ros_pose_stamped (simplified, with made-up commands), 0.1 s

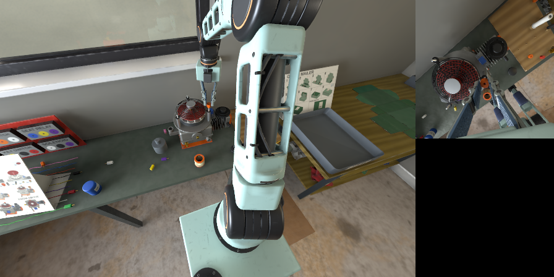R 538 -85 1077, -1 -1 -100, -44 -90 1, 22. Base. Camera -10 111 1539, 57 -20 -79, -33 -94 0
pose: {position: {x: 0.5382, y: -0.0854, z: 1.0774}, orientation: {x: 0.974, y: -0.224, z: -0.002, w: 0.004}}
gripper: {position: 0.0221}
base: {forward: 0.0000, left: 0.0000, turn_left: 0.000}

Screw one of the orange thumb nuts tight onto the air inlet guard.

pose: {position: {x: 0.5380, y: -0.0858, z: 1.0717}, orientation: {x: 0.975, y: -0.224, z: -0.002, w: 0.000}}
gripper: {position: 0.0001}
